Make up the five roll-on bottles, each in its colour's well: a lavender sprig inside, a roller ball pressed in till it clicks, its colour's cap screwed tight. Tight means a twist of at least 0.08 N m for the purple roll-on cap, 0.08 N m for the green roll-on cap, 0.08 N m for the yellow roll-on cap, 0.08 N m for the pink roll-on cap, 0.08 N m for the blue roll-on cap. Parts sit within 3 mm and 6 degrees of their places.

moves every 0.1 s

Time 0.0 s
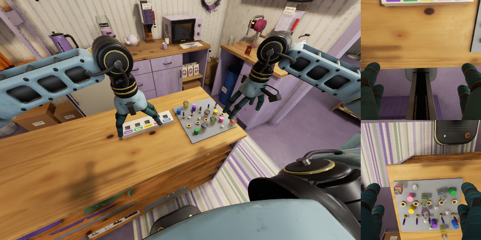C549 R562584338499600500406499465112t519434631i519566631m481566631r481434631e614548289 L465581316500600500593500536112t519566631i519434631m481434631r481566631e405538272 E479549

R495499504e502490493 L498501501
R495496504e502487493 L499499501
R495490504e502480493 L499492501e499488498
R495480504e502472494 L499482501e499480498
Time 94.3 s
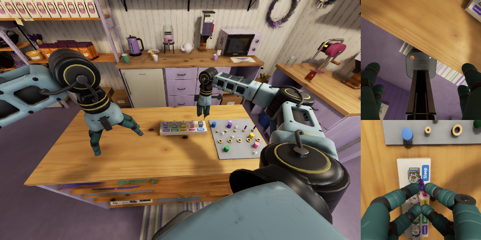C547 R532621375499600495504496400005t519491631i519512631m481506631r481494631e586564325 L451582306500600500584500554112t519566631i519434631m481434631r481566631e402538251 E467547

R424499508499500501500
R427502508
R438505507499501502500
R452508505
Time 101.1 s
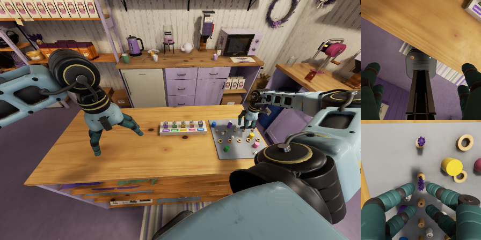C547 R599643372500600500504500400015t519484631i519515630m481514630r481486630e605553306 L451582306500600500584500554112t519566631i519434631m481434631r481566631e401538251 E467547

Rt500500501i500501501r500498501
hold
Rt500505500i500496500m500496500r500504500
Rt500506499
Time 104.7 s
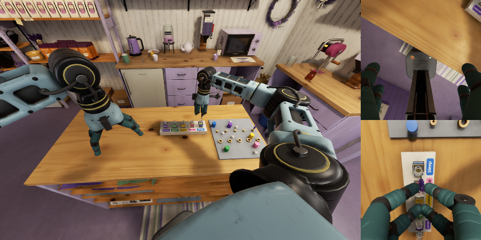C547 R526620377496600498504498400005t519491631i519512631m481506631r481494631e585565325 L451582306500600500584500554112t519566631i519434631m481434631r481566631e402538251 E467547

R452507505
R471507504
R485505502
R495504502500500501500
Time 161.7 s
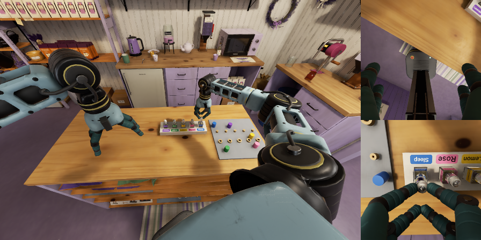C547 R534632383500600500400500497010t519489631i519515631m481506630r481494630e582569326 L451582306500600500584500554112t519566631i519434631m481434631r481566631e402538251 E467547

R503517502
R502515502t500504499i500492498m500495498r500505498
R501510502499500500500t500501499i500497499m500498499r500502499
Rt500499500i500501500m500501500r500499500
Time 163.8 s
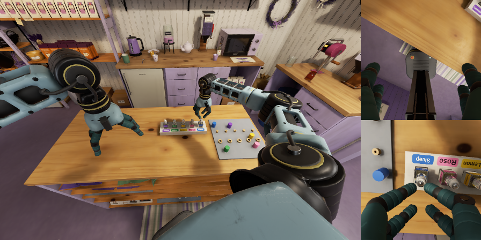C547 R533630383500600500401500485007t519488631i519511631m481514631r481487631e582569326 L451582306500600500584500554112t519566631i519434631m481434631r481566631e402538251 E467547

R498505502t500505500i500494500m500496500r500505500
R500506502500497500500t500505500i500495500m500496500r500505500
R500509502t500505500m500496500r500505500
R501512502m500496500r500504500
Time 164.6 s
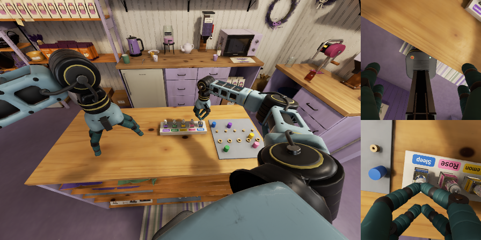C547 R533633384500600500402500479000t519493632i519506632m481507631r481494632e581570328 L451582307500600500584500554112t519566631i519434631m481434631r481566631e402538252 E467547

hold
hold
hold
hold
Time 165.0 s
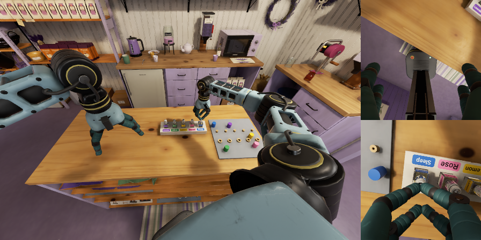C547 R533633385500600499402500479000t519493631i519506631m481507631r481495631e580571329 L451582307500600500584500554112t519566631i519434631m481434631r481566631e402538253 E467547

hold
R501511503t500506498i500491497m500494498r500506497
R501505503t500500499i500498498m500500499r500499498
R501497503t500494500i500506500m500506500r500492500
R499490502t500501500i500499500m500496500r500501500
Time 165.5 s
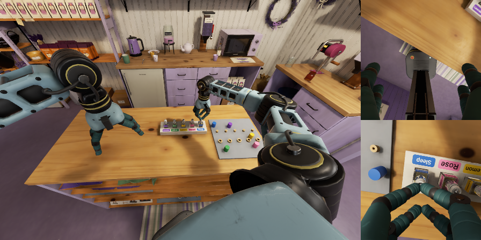C547 R533633384501600499402500479000t519492630i519507630m481509630r481493630e581570327 L451582307500600500584500554112t519566631i519434631m481434631r481566631e402538252 E467547

R493488501501499500500t500506498i500492497m500492497r500509497
R484491499501497500500i500489496m500490496r500512496
R472497499501495500500t500507498i500490496m500491496r500511496
R464502500500495500500t500507497i500489495m500490495r500511495
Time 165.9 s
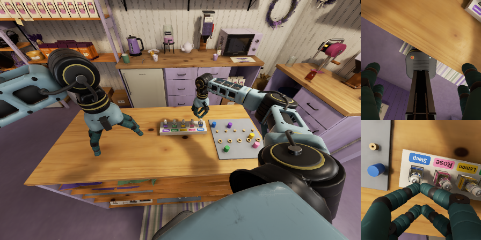C547 R530630383501600500403501477000t519493630i519505630m481507630r481495630e579570327 L451582306500600500584500554112t519566631i519434631m481434631r481566631e401538251 E467547

R465504501500495500500t500508496i500488494m500489494r500512494
R472505501500495500500t500508496i500486493m500487494r500513493
R482507501t500509495i500485492m500486493r500514492
R491509501t500503499i500493498m500494498r500506498
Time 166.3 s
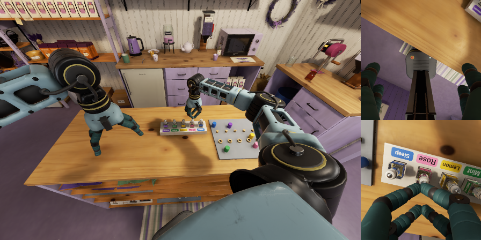C547 R519631382501600500404501471000t519494630i519505630m481507630r481496630e573572329 L451582306500600500584500554112t519566631i519434631m481434631r481566631e402538251 E467547

R497513501500499501500t500501500i500497499m500497499r500503499
R499516501m500498499
R500518502r500503498
R500519502t500504498i500493497m500493497r500507497
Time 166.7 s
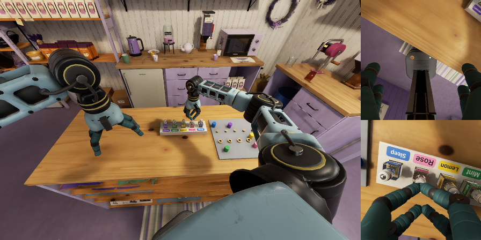C547 R518633383500600500404500470000t519492631i519506631m481508631r481495631e572573330 L451582306500600500584500554112t519566631i519434631m481434631r481566631e402538252 E467547

R501519503
Rt500506498r500507497
Rt500507498i500490496m500491496r500508496
Rt500508497i500489495m500489495r500510495
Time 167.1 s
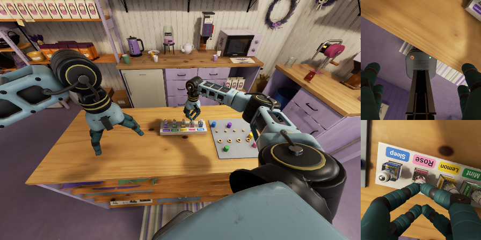C547 R518634384500600500405500470000t519492630i519506630m481507630r481495631e571574332 L451582307500600500584500554112t519566631i519434631m481434631r481566631e402538253 E467547

Rt500509497i500487495m500488495r500511495
Rt500510497i500486494m500487494r500513494
R501516503
R501511503t500506498i500491496m500492496r500508496
R501504503t500498500i500501499m500501499r500497499
R500496504t500493501i500508501m500508501r500490501
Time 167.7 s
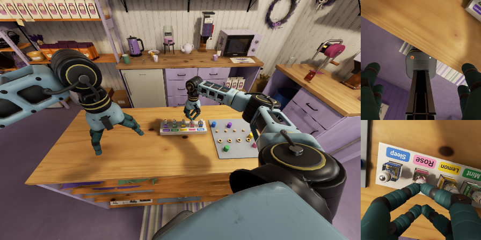C547 R518634383500600499405500470000t519493630i519507630m481507630r481495631e571573332 L451582307500600500584500554112t519566631i519434631m481434631r481566631e402538253 E467547

R499489503t500498501i500502501m500497501r500501501
R493487502t500506498i500490496m500488495r500513495
R484490500t500510496i500486494m500486494r500516493
R473497499500500500500t500503500i500498501m500497500r500502500
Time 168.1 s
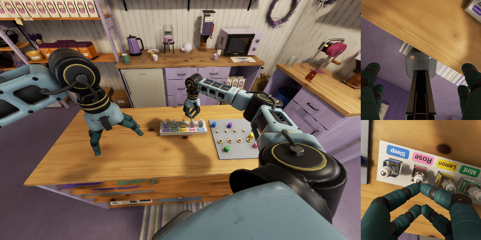C547 R517630382500600500405500470000t519493630i519505629m481506630r481495630e571572330 L451582306500600500584500554112t519566631i519434631m481434631r481566631e402538251 E467547

R465502500t500502502i500500502m500498501
R466504501i500499502
R472505501t500507497i500489495m500488494r500513494
R483507501t500521487i500468479m500468478r500533478
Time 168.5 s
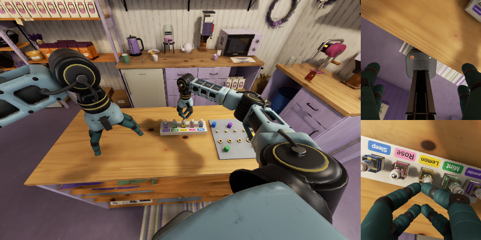C547 R507630382500600500405500470000t519494632i519506631m481506632r481494631e564574332 L451582306500600500584500554112t519566631i519434631m481434631r481566631e402538251 E467547

R492510501t500517490i500474484m500473484r500527484
R497513501t500509495i500485492m500484491r500516491
R499516501t500502499i500495497m500494497r500506497
R500518502t500501499i500497498m500495498r500504498
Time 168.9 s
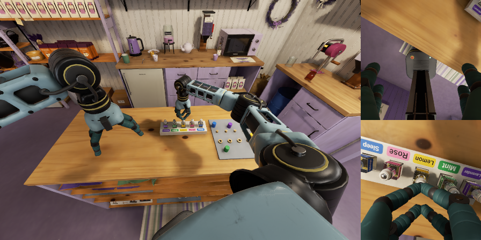C547 R504633382500600500404500470000t519495630i519506631m481506631r481495631e562575333 L451582306500600500584500554112t519566631i519434631m481434631r481566631e402538251 E467547

R500519502t500504498i500493496m500491496r500509496
R500519502i500492497r500510496
R500518503i500491497
Rr500510496
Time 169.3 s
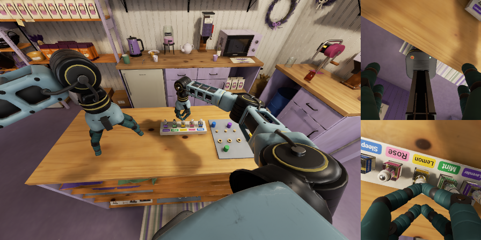C547 R504634383500600500404500470000t519495629i519507630m481506631r481494631e560575334 L451582307500600501584500554112t519566631i519434631m481434631r481566631e402538253 E467547

Rm500490496
Ri500492497
Rt500504500i500490497m500489496r500511496
R501516503i500491497m500490496
R501511503t500501501i500495498m500494497r500506497
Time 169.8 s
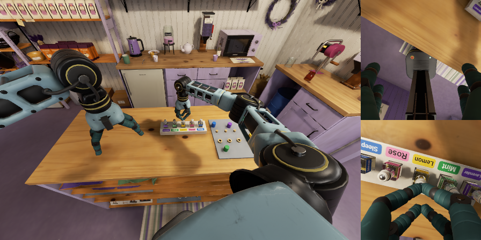C547 R504633383500600499404500470000t519496629i519507630m481506632r481495632e560575334 L451582307500600500584500554112t519566631i519434631m481434631r481566631e402538253 E467547

R501505503t500494502i500502500m500502499r500497499
R500497503t500490502i500508501m500508499r500491499
R499489502t500500502i500501500m500497499r500502499
R493488501501498500500t500500502i500501501
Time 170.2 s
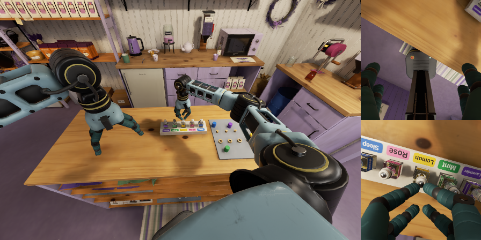C547 R504632382500600499405500470004t519491630i519511631m481510631r481490631e561574333 L451582306500600500584500554112t519566631i519434631m481434631r481566631e402538251 E467547

R484491500501497500500i500500501m500495500
R473498499500495500500t500506498i500490497m500491496r500510496
R464502499500495500500t500519489i500470482m500471481r500529481
R465504500500495500500t500529479i500457463m500458462r500542462
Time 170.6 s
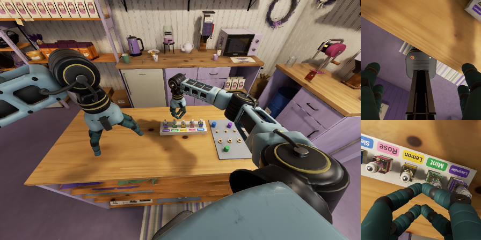C547 R496630381501600500406500466000t519496630i519506630m481505630r481495631e556574334 L451582306500600500584500554112t519566631i519434631m481434631r481566631e402538251 E467547

R471504501500495500500t500531475i500456457m500456455r500544455
R482507502t500528478i500459460m500459459r500542459
R491510501t500522484i500464470m500464469r500536469
R497513501t500516489i500471478m500471478r500529477
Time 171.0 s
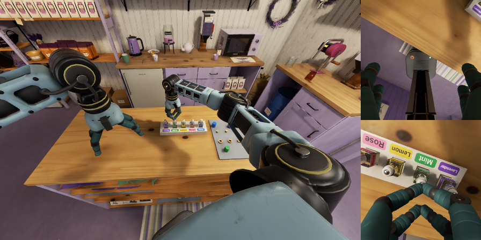C547 R490632381501600500407500462000t519497629i519506630m481504630r481495630e549574334 L451582306500600500584500554112t519566631i519434631m481434631r481566631e402538251 E467547

R499516501t500510493i500479486m500479485r500522485
R500518502t500504497i500488493m500488492r500513492
R500518502t500501500i500496498m500495497r500505497
R501518503
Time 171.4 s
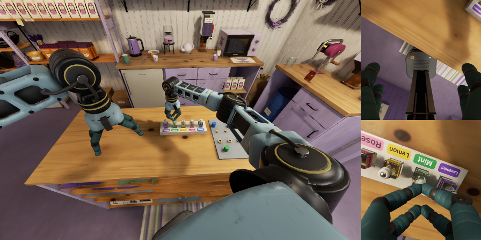C547 R490634382500600500407500462000t519495628i519507629m481506630r481494630e548576335 L451582307500600500584500554112t519566631i519434631m481434631r481566631e402538252 E467547

hold
Rr500507497
Rt500502501i500494499m500493498
Ri500494498r500508497
Rt500502501m500492497
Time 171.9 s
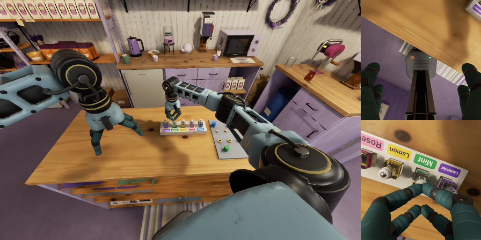C547 R490634383500600499407500462000t519496628i519508629m481506630r481494630e547575335 L451582307500600500584500554112t519566631i519434631m481434631r481566631e402538253 E467547

R500516503i500493498
R500511503t500499501i500496499m500496498r500504498
R500504503t500493503i500502501m500503500r500497500
R500496503t500489503i500507501m500508500r500492500
R498489503t500494503i500504501m500497500r500503500
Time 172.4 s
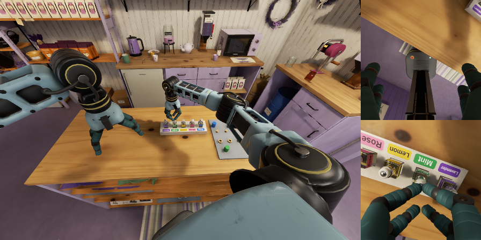C547 R490633381501600499407500462004t519491630i519511630m481510630r481490630e548575334 L451582307500600500584500554112t519566631i519434631m481434631r481566631e402538252 E467547

R493488502t500501501i500493498m500491497r500509497
R485491500t500507498i500489496m500488496r500512496
R473497499t500507497i500489496m500490495r500510495
R465502500t500502501i500499502m500498501r500502501
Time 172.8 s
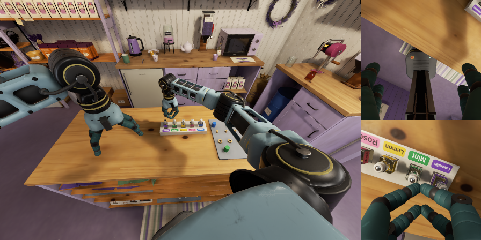C547 R485630381500600500407500462000t519494630i519506629m481506630r481494630e545574334 L451582306500600500584500554112t519566631i519434631m481434631r481566631e402538251 E467547

R466504501
R472505501t500503501i500498502
R483506501t500503498i500495498m500494497r500506497
R492509501t500504498i500494497m500492497r500508497
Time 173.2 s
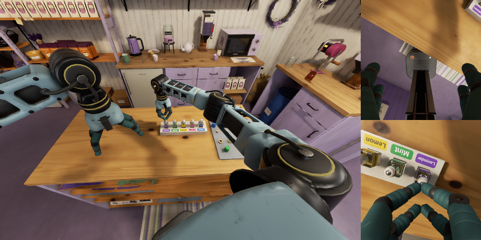C547 R477631380501600500407500462000t519494631i519506631m481506632r481494632e536573333 L451582306500600500584500554112t519566631i519434631m481434631r481566631e402538251 E467547

R497513502t500504498i500494497
R499516502
R499518502
R500519502t500508497i500489496m500487494r500513494
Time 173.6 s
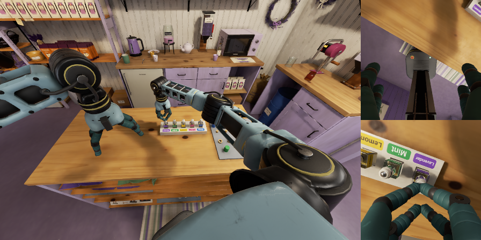C547 R476633381500600500407500462000t519493631i519505630m481506632r481494632e534574333 L451582306500600500584500554112t519566631i519434631m481434631r481566631e402538252 E467547

R501519503t500507497i500492497m500489495r500511495
hold
Rm500490495
hold
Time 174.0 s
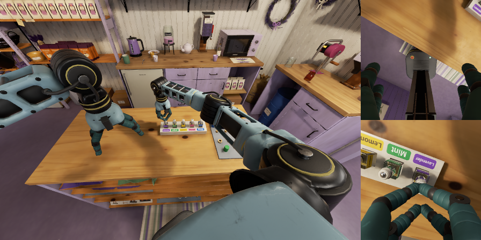C547 R476633382500600499407500462000t519493631i519504629m481506632r481494632e532574334 L451582307500600500584500554112t519566631i519434631m481434631r481566631e402538253 E467547

hold
hold
R500511503t500506498i500495499m500492496r500508496
R500506503t500500499i500501501m500499498r500501498
R500505503t500494500i500508502m500507499r500494499
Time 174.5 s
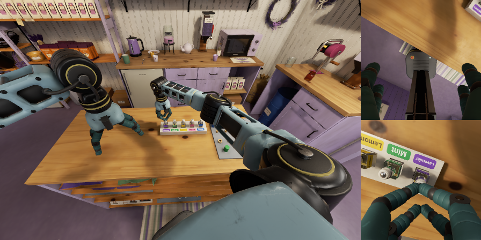C547 R476633381501600499407500462000t519492630i519504629m481507631r481493631e533574333 L451582307500600500584500554112t519566631i519434631m481434631r481566631e402538253 E467547

Rt500492500i500511502m500509499r500491499
R501504503t500492501i500514503m500508500
Ri500515504
Rt500499500i500515504
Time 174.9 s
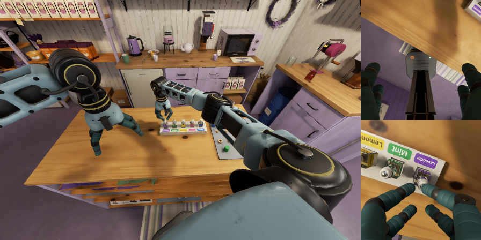C547 R476633381501600500407500462009t519484631i519510629m481515631r481485631e534574333 L451582306500600500584500554112t519566631i519434631m481434631r481566631e402538251 E467547

Ri500514504
Ri500514504
Ri500502501
Ri500496499
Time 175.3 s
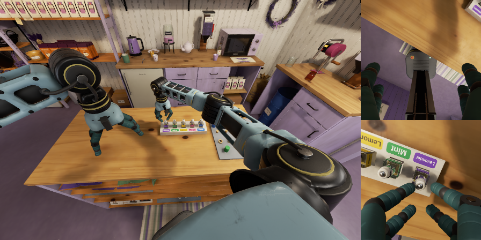C547 R476634381501600500407500462021t519485631i519522632m481515631r481485631e534574332 L451582306500600500584500554112t519566631i519434631m481434631r481566631e402538251 E467547

Ri500494499
R500502501
hold
R500501502
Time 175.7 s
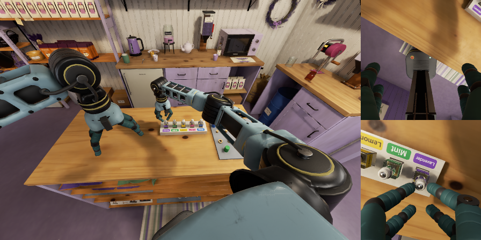C547 R476634381500600500407500462015t519485631i519516631m481515631r481485631e534574332 L451582306500600500584500554112t519566631i519434631m481434631r481566631e402538251 E467547

R500493502500498500500i500499500
R502484502500496500500t500493500i500506500m500507500r500493500
R511478502500490500500t500489500i500510500m500511500r500489500
R521478502500483500500
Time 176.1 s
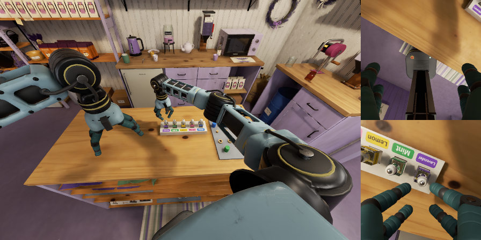C547 R478629381501600500410501457029t519477631i519522631m481522631r481478631e536573333 L451582306500600500584500554112t519566631i519434631m481434631r481566631e402538251 E467547

R533482502500478500500
R541488502499475500500
R546493502499475500500
R548497502499474500500
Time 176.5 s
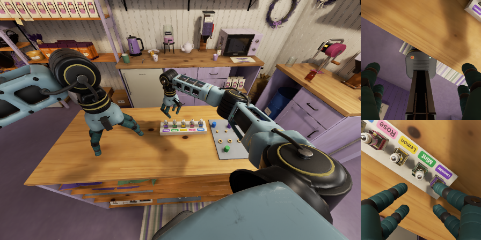C547 R490624381500600500424500435036t519474631i519526631m481526631r481474631e548571335 L451582306500600500584500554112t519566631i519434631m481434631r481566631e402538251 E467547

R548500502499474500500
R548501501499474500500
R548503501499474500500
R548504501500474500500
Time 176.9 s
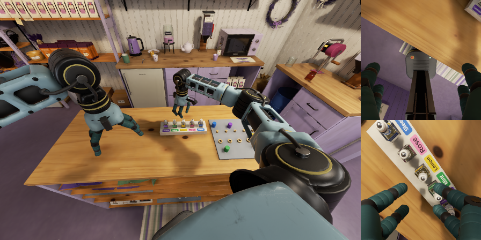C547 R505624381500600500445500416036t519474631i519526631m481526631r481474631e562571333 L451582306500600500584500554112t519566631i519434631m481434631r481566631e402538251 E467547

R549505502500475500500
R549505502500475499500
R548506502499475499500
R548506502499474499500
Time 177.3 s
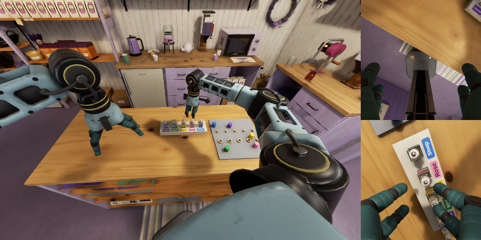C547 R520625381500600500470500405036t519474631i519526631m481526631r481474631e574569330 L451582306500600500584500554112t519566631i519434631m481434631r481566631e402538251 E467547

R548507502499474500500
R548508502500474500500
R548509502500474500500
R548509502500474500500
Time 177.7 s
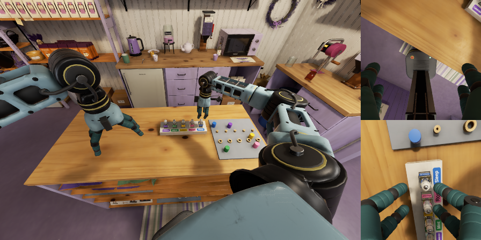C547 R535627381500600500498500400036t519474631i519526631m481526631r481474631e584567325 L451582306500600500584500554112t519566631i519434631m481434631r481566631e402538251 E467547

R548510502500474500500
R547510502500474500500
R548511502500474499500
R548511502500475499500
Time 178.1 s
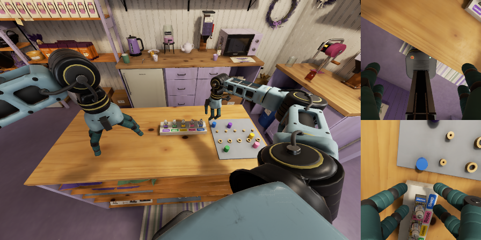C547 R550629381500600500526500403036t519474631i519526631m481526631r481474631e592564320 L451582306500600500584500554112t519566631i519434631m481434631r481566631e402538251 E467547

R548512502500475499500
R547513502499474500500
R547514502499474500500
R547515502500474500500
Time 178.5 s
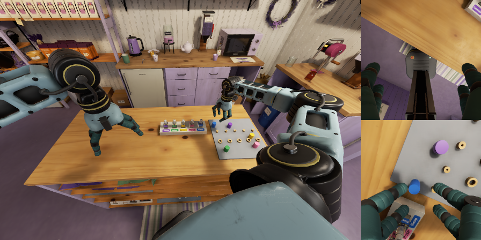C547 R564633381500600500552500414036t519474631i519526631m481526631r481474631e597561316 L451582306500600500584500554112t519566631i519434631m481434631r481566631e402538251 E467547

R546516501500474499500
R545518502500474499500
R540519502500474500500
R535520502500474500500
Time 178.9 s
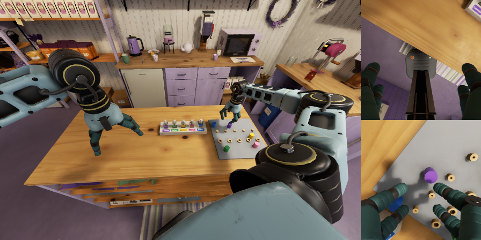C547 R578638381500600500573500432036t519474631i519526631m481526631r481474631e599560314 L451582306500600500584500554112t519566631i519434631m481434631r481566631e401538251 E467547

R526519502500474500500
R517518502500476499500
R509513502500482500500
hold
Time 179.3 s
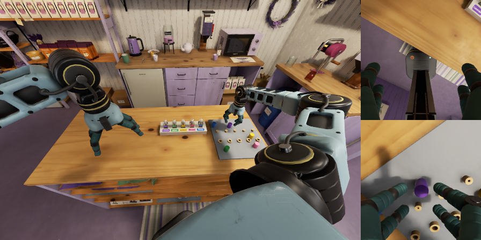C547 R583642381500600500588500452036t519474631i519526631m481526631r481474631e599560313 L451582306500600500584500554112t519566631i519434631m481434631r481566631e401538251 E467547

hold
hold
hold
hold
R501508502t500511500i500488500m500488500r500511500
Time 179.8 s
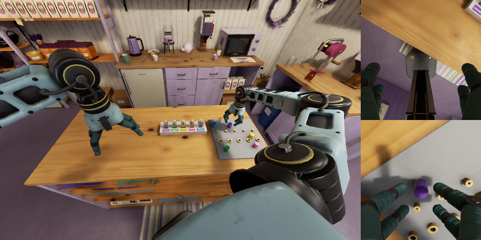C547 R583643381500600500589500453035t519474631i519525631m481526631r481474631e599560313 L451582306500600500584500554112t519566631i519434631m481434631r481566631e401538251 E467547

R502514502
R502518502t500512500i500488500m500488500r500511500
R502519502t500505500i500494500m500495500r500504500
R501517502t500505500i500494500m500495500r500504500
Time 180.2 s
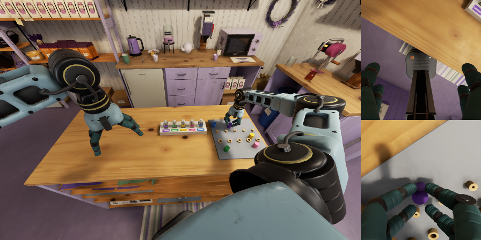C547 R584647381500600500588500453010t519487631i519513631m481514631r481485631e599562314 L451582306500600500584500554112t519566631i519434631m481434631r481566631e401538251 E467547

R500514502t500505500i500494500m500495500r500504500
Ri500494500m500495500
R500506502t500505500i500494500m500495500r500504500
Rt500505500m500495500r500504500
